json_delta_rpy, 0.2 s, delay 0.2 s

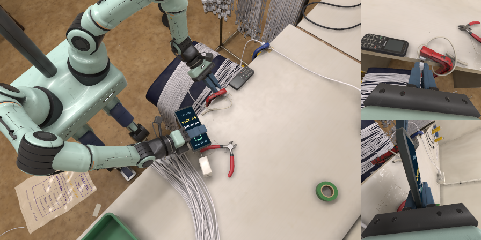R 424 219 83, 27 90 -34, 28 26 92, 13. L 321 412 4, 76 1 -65, 1 -100 0, 10. Camera 690 -8 986, -35 21 -91, 71 69 -12

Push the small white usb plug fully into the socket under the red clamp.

{"right": {"grip": 0.00}, "left": {"position": {"x": 3.1, "y": 0.4, "z": -0.6}, "grip": 0.00}}
